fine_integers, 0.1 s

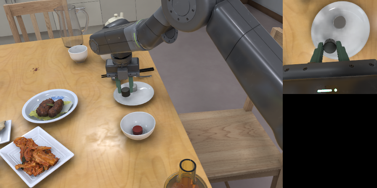R 293 -665 47, -2 -9 -100, -95 30 0, 31. Camera 463 86 579, -24 -77 -59, -94 33 -5
29268,-66517,4688,18120,-24794,846,3104

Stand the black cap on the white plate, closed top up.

29250,-66510,4204,18120,-24793,846,2911
